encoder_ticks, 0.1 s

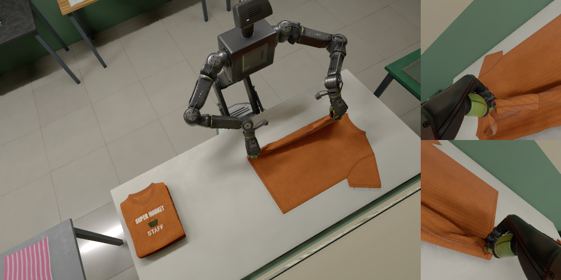R joints 64 53 -86 113 -147 72 -100, 491 -218 64, 0 0 -100, 98 -18 0, 0, tips 14 37 126, 21 51 126, 4 52 126, -13 48 122, -28 49 109. L joints 65 54 -68 105 47 -71 55, 543 252 146, 0 -1 -100, -100 -6 0, 0, tips 14 -41 125, 21 -52 126, 4 -51 125, -12 -47 122, -28 -49 109. Torso joints 443. Base. Camera 992 -582 1479, -45 11 -89, 45 89 -12
2782,2645,1072,3330,372,2865,913,0,14,37,126,21,51,126,4,52,126,-13,48,122,-28,49,109,2788,2665,1271,3245,2587,1235,2676,0,14,-41,125,21,-52,126,4,-51,125,-12,-47,122,-28,-49,109,443,0,0,2048

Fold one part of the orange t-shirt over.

2777,2629,1075,3312,365,2884,940,0,19,73,108,19,31,117,5,41,120,-12,47,122,-28,49,109,2777,2638,1264,3201,2561,1253,2679,0,19,-73,109,19,-31,117,5,-42,121,-12,-48,122,-27,-49,109,443,0,0,2048
